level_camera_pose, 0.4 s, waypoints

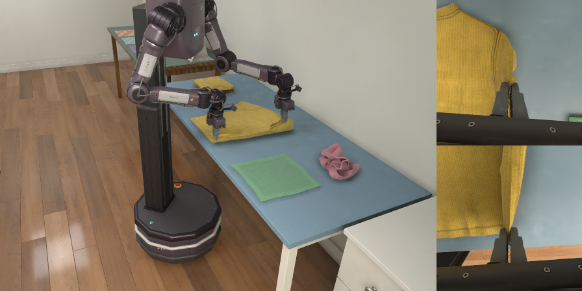R 7 865 1577, -2 100 2, 42 3 -91, 3. L 348 811 1674, 10 99 8, 42 3 -91, 3. Base. Camera 1686, 1 50 87, 100 -2 0
R502716644498600502542503409003 L587703668510599508542503409003 B500500500

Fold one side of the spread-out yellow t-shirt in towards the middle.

R500713648504600492542491410000 L582695681515599497542491410005
